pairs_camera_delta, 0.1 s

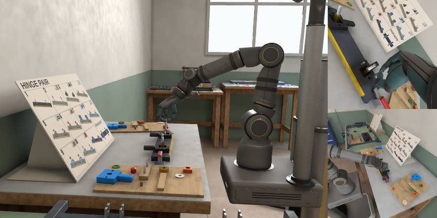R 5 55 1223, -8 98 17, -96 -3 -28, 0, tips 15 29 90, 16 43 92, 5 38 54. Base. Camera 327, 2 -99 -17

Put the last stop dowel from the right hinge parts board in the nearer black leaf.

position x=+1 y=+14 z=+3 grip=+1 thumb thumb_x=+1 thumb_y=+3 thumb_z=-2 index index_x=+1 index_y=-4 index_z=-3 middle middle_x=+0 middle_y=+0 middle_z=+0 | base forward=+0 left=+0 turn_left=+0.0
